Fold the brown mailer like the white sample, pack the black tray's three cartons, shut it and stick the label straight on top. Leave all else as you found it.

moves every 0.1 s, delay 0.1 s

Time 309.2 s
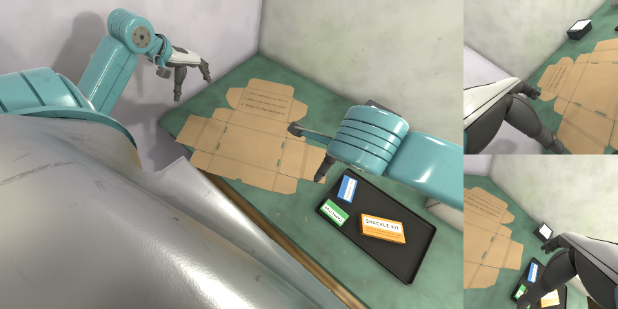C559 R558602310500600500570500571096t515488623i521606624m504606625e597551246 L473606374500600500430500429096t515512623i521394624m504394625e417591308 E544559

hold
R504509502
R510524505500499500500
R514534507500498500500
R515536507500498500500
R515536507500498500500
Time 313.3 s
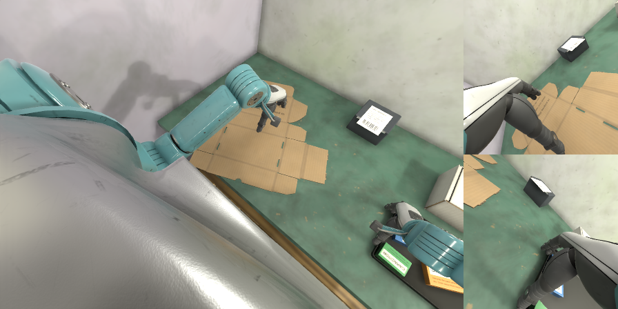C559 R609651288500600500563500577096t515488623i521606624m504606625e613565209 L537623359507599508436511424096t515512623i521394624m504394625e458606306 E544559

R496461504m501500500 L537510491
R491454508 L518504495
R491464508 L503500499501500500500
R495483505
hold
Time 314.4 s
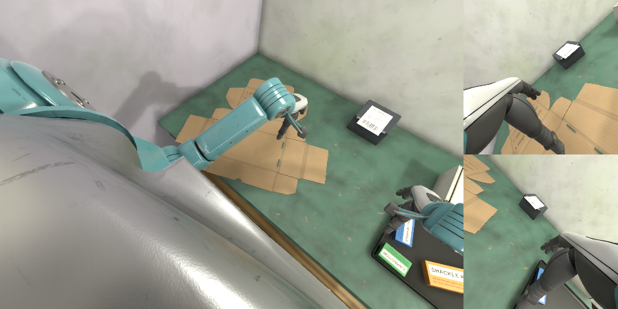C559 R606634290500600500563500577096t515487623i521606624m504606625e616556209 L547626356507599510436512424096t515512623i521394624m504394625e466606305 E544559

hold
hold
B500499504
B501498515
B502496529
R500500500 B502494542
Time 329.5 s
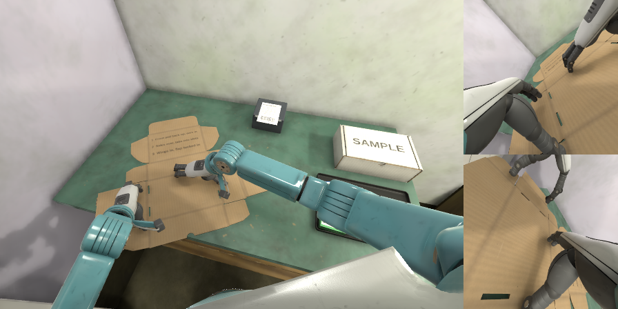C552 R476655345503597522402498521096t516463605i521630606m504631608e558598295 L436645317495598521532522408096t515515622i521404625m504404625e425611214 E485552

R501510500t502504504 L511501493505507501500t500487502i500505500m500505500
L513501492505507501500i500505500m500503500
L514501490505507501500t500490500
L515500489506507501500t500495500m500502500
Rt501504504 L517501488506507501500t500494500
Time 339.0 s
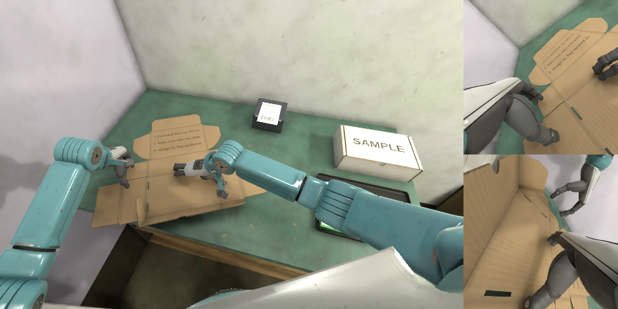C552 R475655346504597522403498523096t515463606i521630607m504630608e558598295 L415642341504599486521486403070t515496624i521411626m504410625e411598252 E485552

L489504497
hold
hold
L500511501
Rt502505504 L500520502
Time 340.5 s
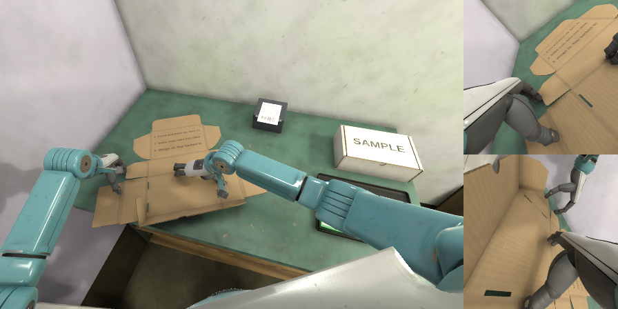C552 R476655346504597522403499523096t515463606i521630607m504630608e558598295 L413645341509599488522486403071t515496624i519410625m504410625e411599251 E485552

L517481504503499482500
L522485505503499481500
L531493506502500485500
Ri504495504 L538503507500501492500i505499500
L542513507497503501500i505497500
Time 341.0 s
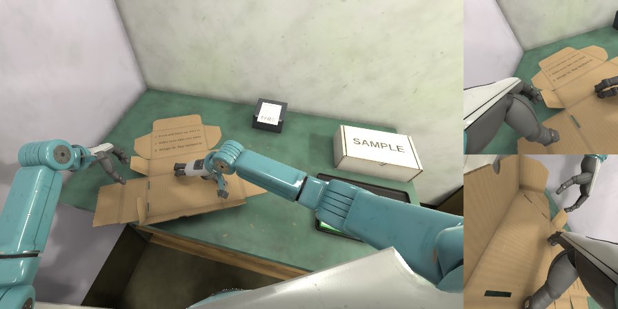C552 R476655346504597522403499523096t515463606i521630607m504630608e558598295 L422634344534594497523489403069t515496624i519413625m504410625e414600252 E485552

L540522506493504510500i504496500
Rt502504503 L534521507493503515500i501496500e517498517
L529511507495503517500e509491519
L524517505495503516500e504490518
L519522505496502513500i500500501e506492515
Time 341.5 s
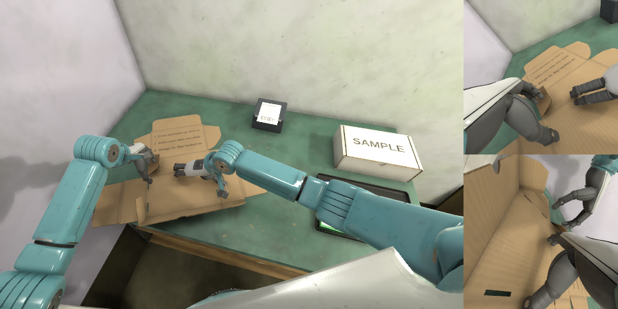C552 R475655346504597522403498523096t515463606i521630607m504630608e558598295 L439642346513598489521486403071t515496624i524409625m504410625e421598259 E485552

L511516504498501508500i499501501
Rt501505504
Li498500500
hold
Ri504495503 Li498501499
L499499499
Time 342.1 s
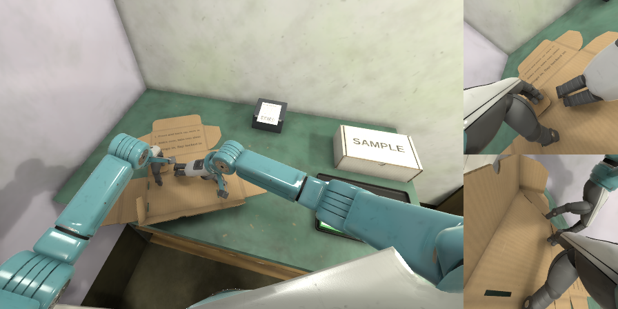C552 R475655346503597522403498523096t515463605i521630607m504630608e558598295 L443646347503599487521486403071t515496624i522410626m504410625e422597261 E485552

L497482499
L495463499
L485457495
L473464488
L462478480
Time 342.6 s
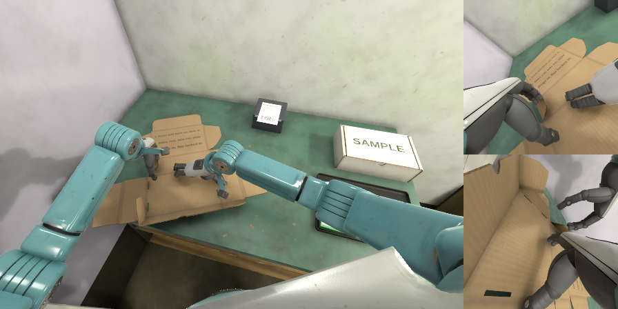C552 R475655346503597522403498523096t515463605i521630607m504630608e558598295 L438632345503599487521486403070t515496624i521411625m504410625e416595260 E485552

L457491474
L455501470
L456507467
L458511465
Rm500501500 L461513464
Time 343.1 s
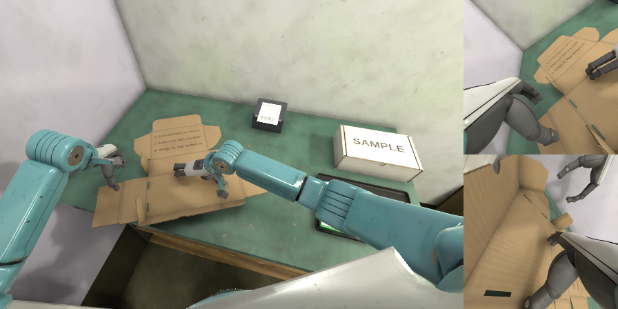C552 R475655346503597522403498523096t515463605i521630607m504630608e558598295 L416630330503599487521486403070t515496624i521411625m504410625e400596242 E485552

L464517463
L467522463
L470528463
Rm500499500 L474530466
L484520478
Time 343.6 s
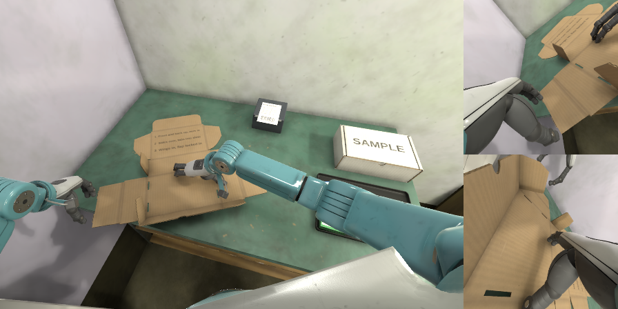C552 R475655346503597522403498523096t515463605i521630607m504631608e558598295 L398641310503599486521486403070t515496624i521411625m504410625e391594219 E485552

hold
hold
hold
L500501501
hold
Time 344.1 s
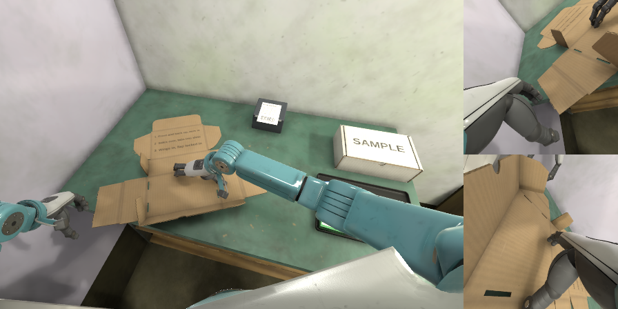C552 R475655346503597522403498523096t515463605i521630607m504630608e558598295 L395644306503599486521486403070t515496624i521411625m504410625e391593217 E485552

Le503503500
Le514512500
Le525520501
Le530523503
Rt501505504 Le531522505
Le532520507
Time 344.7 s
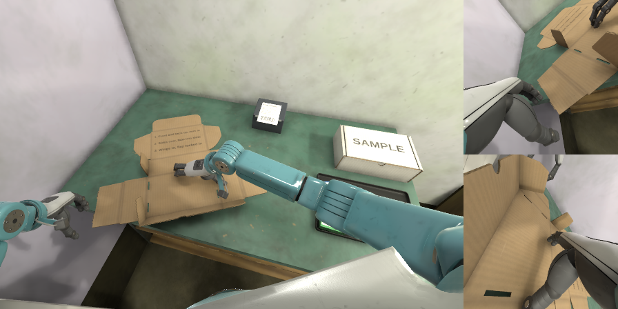C552 R475655346503597522403498523096t515463605i521630607m504630608e558598295 L395644306504599486521486403070t515496624i521411625m504410625e403602218 E485552

Ri504496504 Le533517509
Le525512508
hold
hold
hold
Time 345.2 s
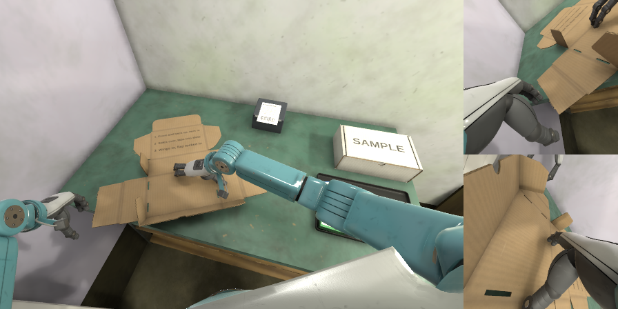C552 R475655346503597522403498523096t515463606i521630607m504630608e558598295 L395644306503599486521486403070t515496624i521411625m504410625e413607221 E485552

Ri504495503
L500501501
L499508502500501500500
L499517502
L501517502
L503511502
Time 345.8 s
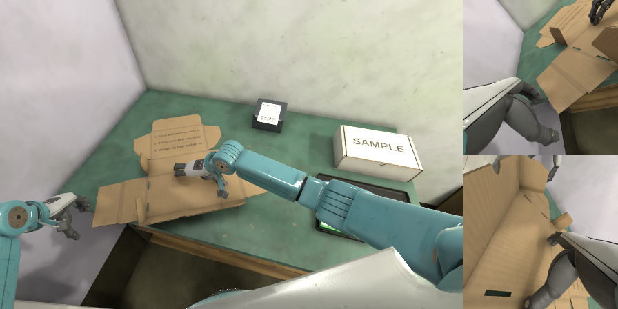C552 R475655346503597522403498523096t515463606i521630607m504630608e558598295 L395648306503599486520486403070t515496624i521411625m504410625e413608221 E485552

L505505502
L508504502
L508504502
L507503501
L506497501i502498501
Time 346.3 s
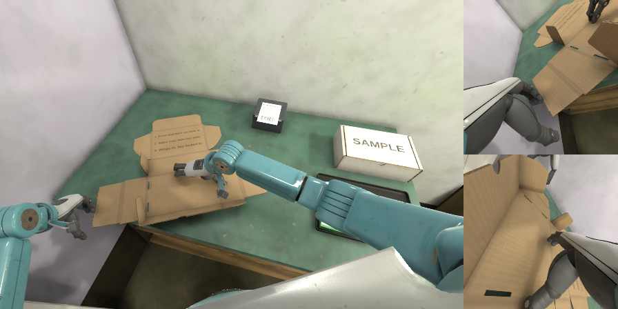C552 R475655346503597522403498523096t515463606i521630607m504630608e558598295 L398649307503599487521487403070t515496624i519412625m504410625e415608221 E485552

L505490501499501498500
L505483502501500492500
L507481502503499486500
L510482503504499483500i504499500
L513483504504499482500
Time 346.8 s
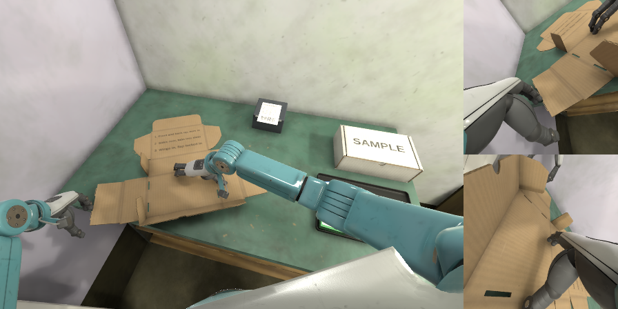C552 R476655346503597522403498523096t515463605i521630607m504630608e558598295 L399643307515598490522487403070t515496624i518411626m504410625e414608222 E485552

Rt501504504 L517486505503500481500i505499500
Ri503496503 L519489505503500481500i506499500
L517493504503501484500i506499500
L509495503503502490500i505500500
L489495499502505498500
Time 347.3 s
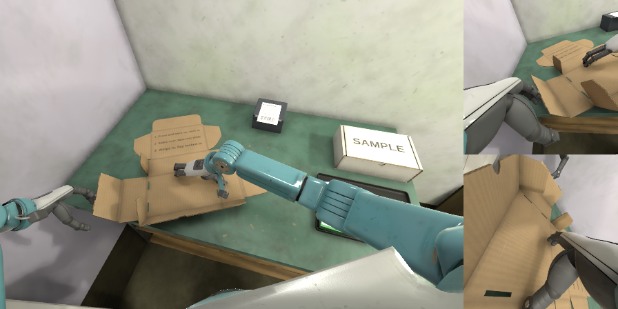C552 R475655346503597522403498523096t515463606i521630607m504630608e558598295 L407636309542590497520487403071t515496624i523410625m504410625e415608223 E485552

L469496494501508505500
L469497495501507505500e483492501
L485499498
Li497500500
Ri504495503 Li496500500
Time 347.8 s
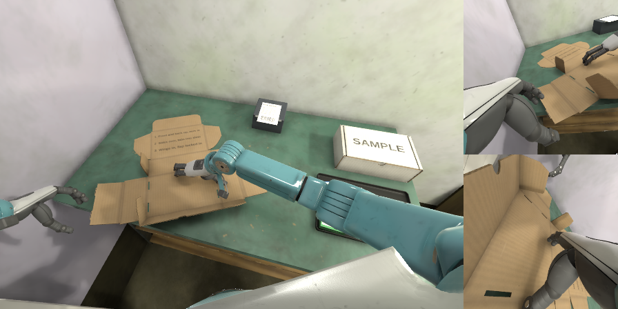C552 R476655346504597522403498522096t515463606i521630607m504630608e558598295 L398634307539592495512490401071t515496624i525410625m504410625e410606223 E485552

Rt502504503
hold
hold
L499500501
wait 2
Rt501505504
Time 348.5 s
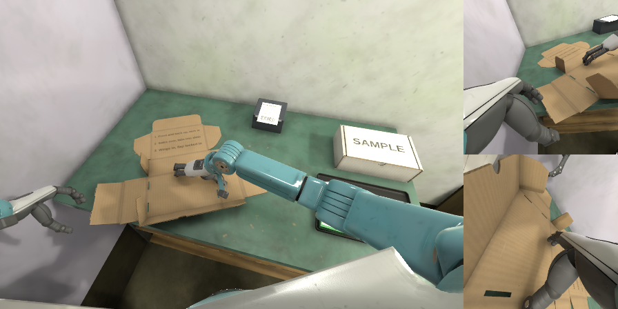C552 R475655346503597522403498522096t515463605i521630607m504630608e558598295 L397634307539592495512490401071t515496624i521410625m504410625e409606223 E485552

hold
R503508498499500498500t501506506i501494505m500496504 L504498504500503502500t500504500i500496500m500496500
R501501499499501498500t500511510i500489509m500490509 L514491511502509505500t500510500i500491500m500490500
R500493501500502499500t501513510i500488510m500488510 L523485517503514507500t500514499i500489500m500485500
R501485502500503499500t501512509i500487510m500486510 L527484520503516508500t500517497i500484497m500483498
R503477502499504499500t501509506i500487509m500486509 L528486520503517508500t500516494i500483493m500483494
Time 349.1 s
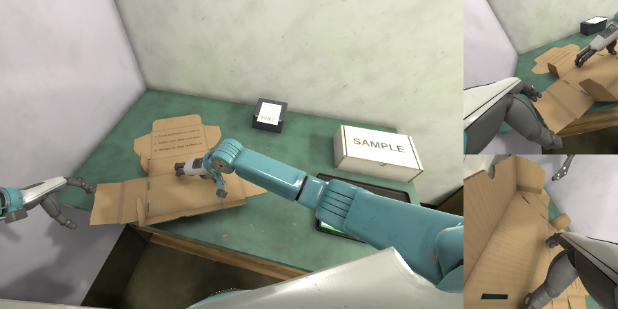C553 R476652346505598521403500525096t515474615i521619616m504620618e558598295 L405629313529595492495493400096t515510623i521397625m504396625e409605228 E485552

R504468502497507501500t500505503i500487508m500487507 L528489519504517508500t500517492i500482490m500486493
R509464502496511502500t500503502i500487507m500487505 L529492519504516508500t500517490i500484489m500482488
R519460501494514502500t500503502i500486505m500487503 L529496519504516508500t499516488i500484487m500488491
R525462498493516502500t500505503i500488502m500489501 L530499519505516508500i500489490m500489491
R525475495494517503500t500508504i500490500m500489500 L531501519506516508500t500505495
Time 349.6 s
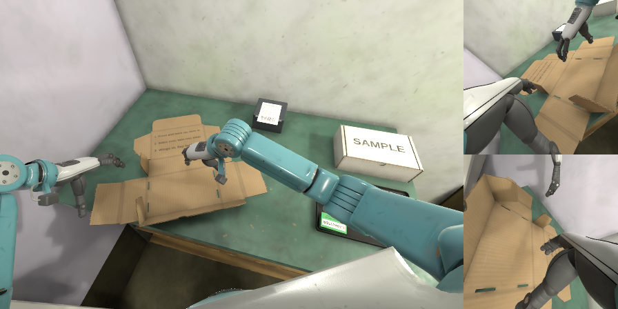C553 R483633346506599512411499545096t515481620i521599626m504600625e564597296 L420626323511599493466497406096t515534609i521372610m504374612e410603238 E485552

R522488492496517503500t500509504i500491500m500489500 L532503519506515508500t501502497
R520495488497518503500t500512503i500496500m500495500 L532504519506515508500m500498498e513500517
R518498485497518503500t500511502i500496500m500496500 L531505519506516508500
R517499482498518503500t500509501 L529506518507516508500
R516499480498518503500t500506500 L527509517507515508500
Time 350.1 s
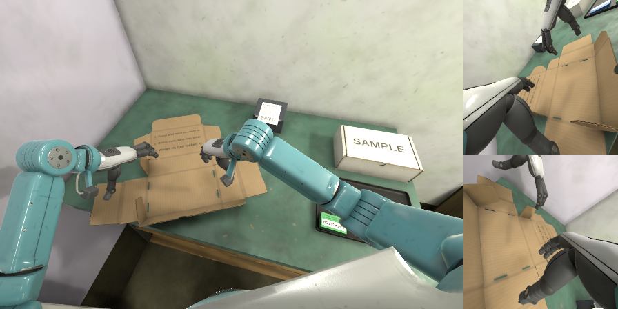C553 R493629339502600505430498571078t515497624i521590625m504590625e571602287 L436628333496600503441500419096t516536606i521370607m504369608e415602247 E485552

R515499478498518503500t500506500 L525514516507515508500
R515500478499518503500t500505500 L521519514507514507500
R515501477500518502500t500510501i500494500m500497500 L514525509506512506500
R516501477500518501500t500502500i501500500m500499500 L508529505505509504500
R515502476501518501500i500501500 L503532502
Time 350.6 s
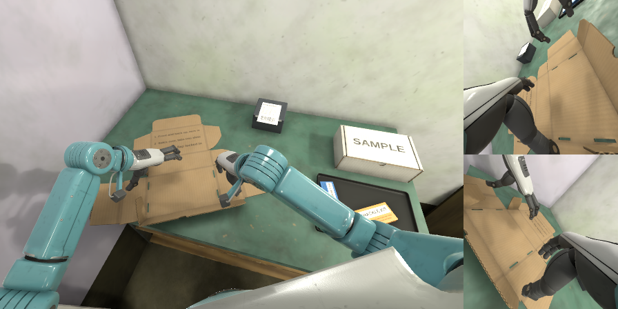C553 R501629327498600504458496590066t515506625i521586625m504588625e574608273 L445639340486598516424500435096t516536606i521370607m504369608e419603250 E485552

R513504478502517500500m500501500 L501533500
R509509485501514500500t500499500m500501500 L500531499
R505519492501510500500 L500526499
R501536497500505500500 L500521500
R500541499e507500490 L500517500
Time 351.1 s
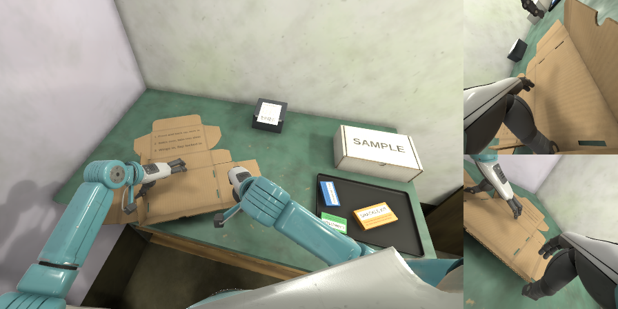C553 R506637320498600506479493597070t515504624i521589625m504589625e575611261 L445654340486598517423500436096t516536606i521370607m504369608e421604248 E485552

R500526500 L500513500
L500510499
L499510499
R500500501 Lt500499501
L499509499m501501501
Lt500499502i501502502
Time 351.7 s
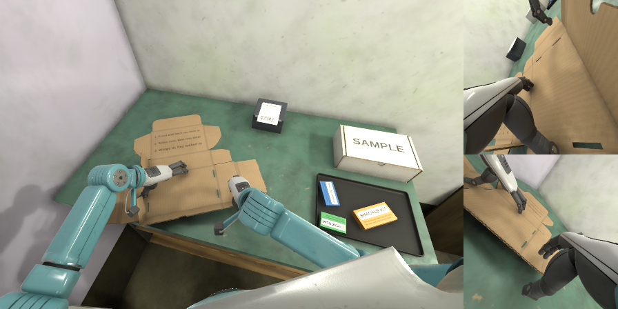C552 R506644320498600506479493597070t515504625i521589625m504589625e576611261 L445655341486597518424501436096t515537605i521369606m504369607e422604249 E485552

hold
Li501503502
R499501502 Lt500498502
R499501503 Lm501501502
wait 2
R498498516498500499500 Li501503503
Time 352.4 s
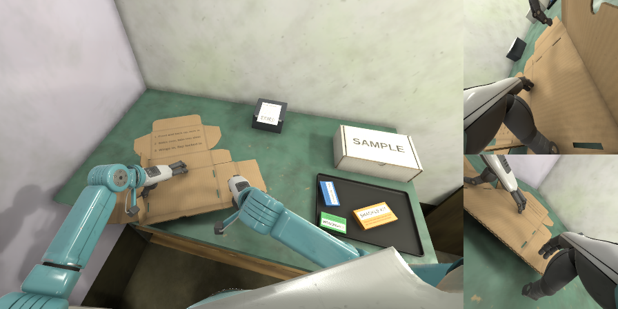C552 R505644320498600506479494597070t515504625i521589625m504589625e576611261 L445655341486597518424501436096t515537605i521370606m504369608e422604249 E485552

R496497531496500499500 Lt500498503
R493496538495500499500
R490495536496500499500 Li501504502m501502501
R485494532t500501500 Lt501497503
R479493527e478494525
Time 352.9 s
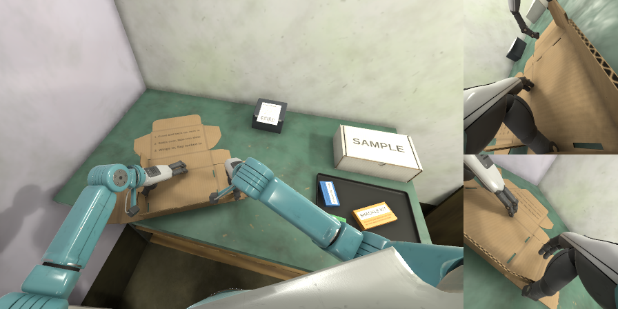C552 R501642337500600500478500598071t515503624i521589625m504589625e567609274 L445655341486597518424501435096t515537606i521370606m504369608e421604249 E485552

R472493518t500502500e480491526 Lm500502501
R468494508e482489527
R467496496t501502500e482491519 Li500504503
R469499486t501502500e481497506 Lt500497503
R474504476e483503493 Li501504504
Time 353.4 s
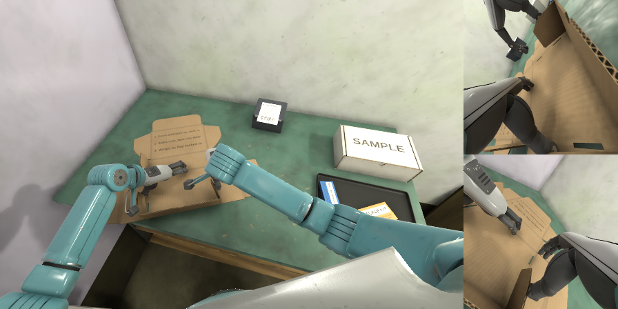C552 R486639338500600500478500598069t514505624i521589625m504589625e557605284 L445655341486597518423501436096t515537606i521370606m504369608e421604249 E485552

R480508472t502501500
R488508478 Lt500496503
R494506488 Li501505503
R498504495t502498500
Lm501502502
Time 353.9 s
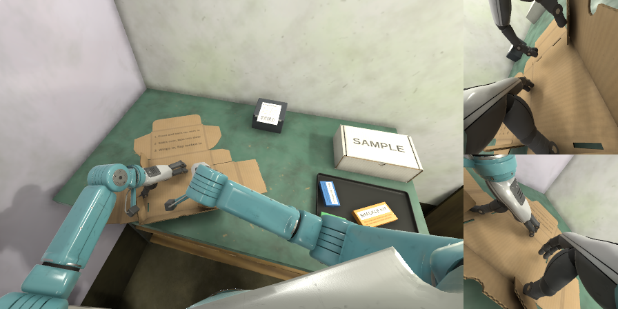C552 R480642329500600500479500598068t515506624i521589625m504589625e553607280 L445655341487597518423502436096t515537605i521370607m504370608e421604249 E485552

Lt501496504
Rt500498500
Rt500497500
R500499504499500500500 Lt500495504m500501501
R499493517498500500500
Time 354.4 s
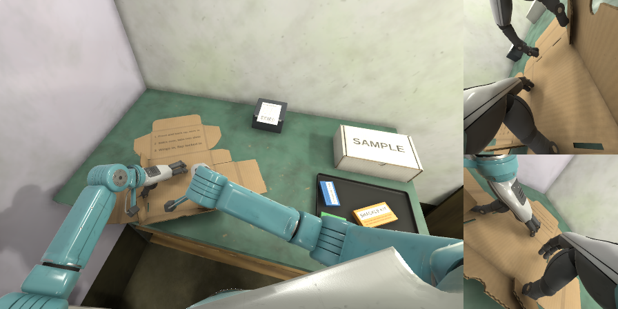C552 R480641329500600500478500598069t516505624i521589625m504589625e553607280 L445655341486597519424502436096t515537605i521370607m504370608e421604249 E485552

R498488532497500499500
R503490545495500499500t499499500 Li501505504
R510496550495500499500t499500500
R517501548495500499500t499501500
R522505543496500499500
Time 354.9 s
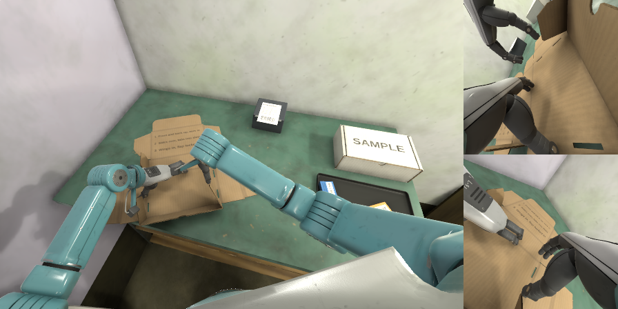C552 R484638350502600492478508597071t515503624i521589625m504589625e550600292 L445655341487597519424502436096t515537605i521370607m504370608e421604248 E485552

R531508534497500499500
R541511525497501500500e527496508
R549513516498501500500 Lt501495505
R548514509498500499500
R530510503
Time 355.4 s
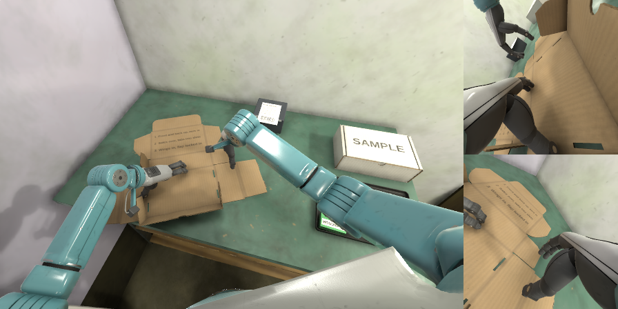C552 R505643361503599487479514597070t515504624i521589625m504589625e563598295 L445655341486597519424502436096t515537606i521370607m504370608e421604249 E485552

R510503501
hold
Li501506503
hold
Lm500501500
R499502501
hold
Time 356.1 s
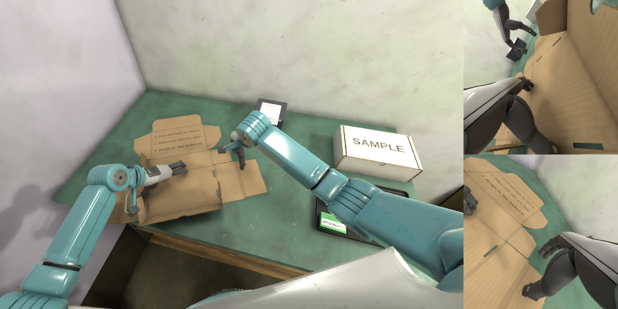C552 R508644361503599486479514597070t515504624i521589625m504589625e565598295 L445655341486597518424501436096t515537606i521370606m504370608e421604249 E485552

hold
Li501506504
hold
Li501506505
R500506501 Lm500500501
R500516502
R499519501 Lt501495504
R497514501
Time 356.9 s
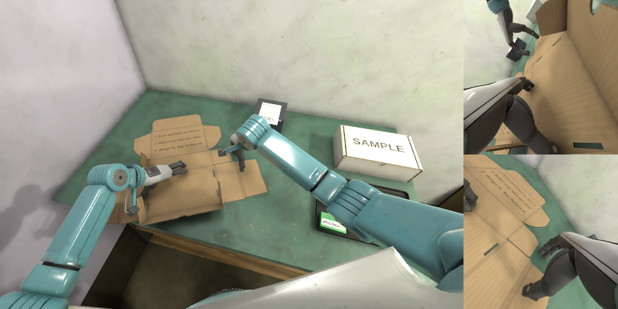C552 R508649361503599486479514597070t515504624i521589625m504589625e564599294 L445655341486597518423501436096t515537606i521370607m504370608e421604249 E485552

R494507500500500501500
R492506498
R492504498i501502500 Li502506504
R493502498m500502500
R495496499498500501500i502502500m500502501
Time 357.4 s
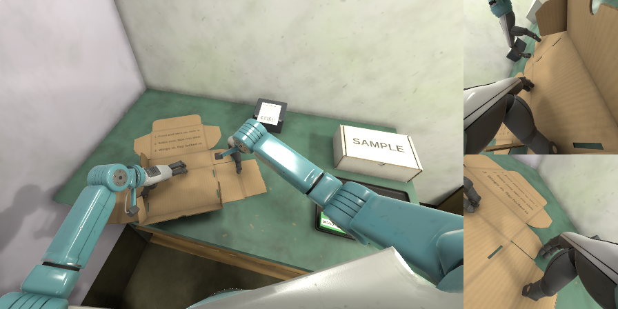C552 R505649361502599487480513597070t515504624i520589625m504589625e562599293 L445655341486597518423502436096t515537606i521370607m504370608e421604249 E485552

R496487499497500504500 Lt500494504
R494480500497500508500
R491478500497501513500m500499500
R487480498496501517500i503500500 Lm501501500
R483482496496501519500i504501501
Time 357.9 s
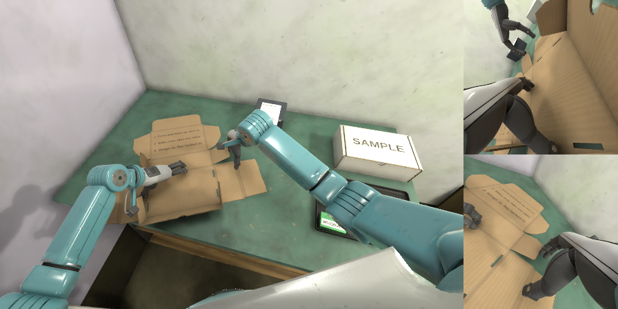C552 R502640360485597483480514597071t515504624i519590625m504590626e564600293 L445655341487597519424502435096t515537605i521370607m504370609e421604249 E485552

R476487495496501516500
R469496493497501510500i504501501
R465503493499500502500e483498505
R465505493501498494500i501499500e481491513 Lt501495504
R468507495502498488500e473489514
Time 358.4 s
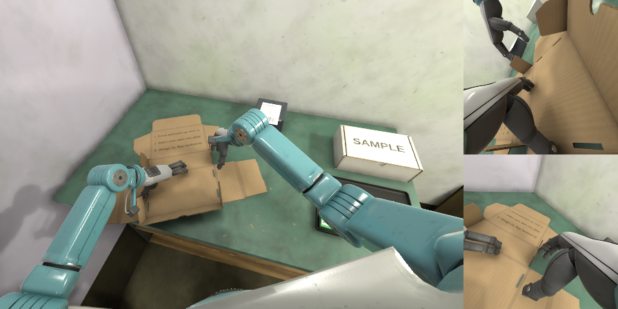C552 R487638356474595481479514597071t515504624i523591626m504590626e558599294 L445655341487597518424502435096t515537605i521370607m505370608e421604249 E485552

R471511495503498484500i500499500
R474516495504497483500i499499499
R477521496504497484500 Lm499500500
R484519498503498488500
R492510499i499500500
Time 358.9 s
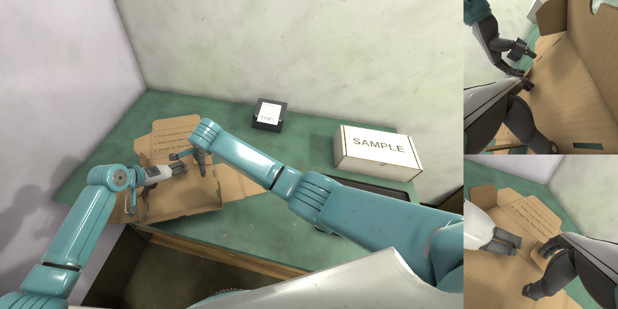C552 R475646354502599486479514597070t515504624i522589625m504590626e541594297 L445655341487597518424502435096t515537605i521370607m504370608e422604248 E485552

hold
hold
Ri499500500
Lt501496504
R500499501499500501500t500498500i499502500m500502499
R502486501497501507500t500492500i500509500m500508499
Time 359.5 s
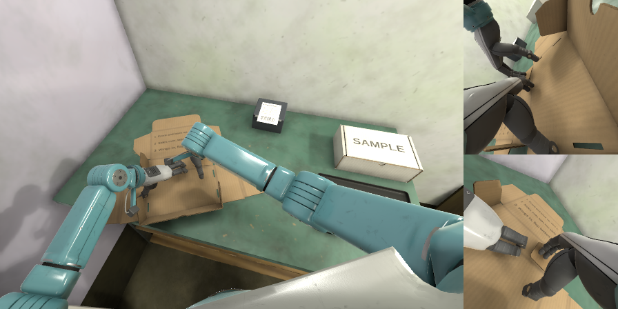C552 R475646354502599486479514597071t515504624i521589625m504590625e540594297 L445655341487597518424502436096t515537605i521370607m504370608e421604249 E485552

R505472500494502513500t500487500i500513500m500513500
R507469500493502516500t500484498i500521496m500516499 Li502506504
R507473501493503516500t500483494i500518494m500517496
R509478503493503516500t500484492i500516491m500516493e524501503 L499508498
R511481506493503516500t501482490i500514491m500517490e528498506 L499505498
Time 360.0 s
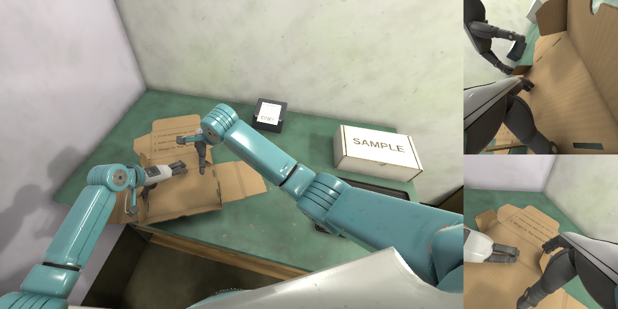C552 R477632353475594476479519596096t515482620i521614621m504612622e551596297 L445655341487597518424501435096t515537605i521370607m504370608e422604249 E485552

R513483508494504516500t499482487i500515488m500514490e528497506 L500497499
R512485508494504517500t500488490i500512489m500512490e524500501 L501488498499501501500t500496503
R511488508494504517500m500508493 L506488496500504501500
R510491507493504517500t500498497 L514493494500507500500t500501499i500498499
R508495505494504516500 L523499491500508500500t500503498i499495497
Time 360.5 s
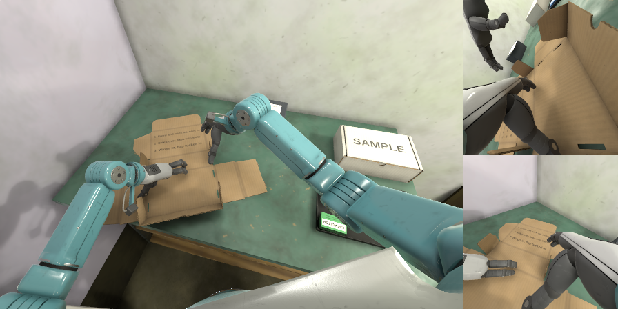C553 R482624357446579469479523595096t515464607i521630607m504630609e563597296 L448651339487597518420500440096t515533608i523375610m504370608e421604248 E485552

R505499503494504516500 L529500489500509500500i498495497
R502502501494504516500 L524501490500508500500e500500500
R500503500494505516500 L514502494500506500500t500501499i499499499e495498502
R498503500494505516500 L505506498
R496503501494505516500e502507490 L501510499
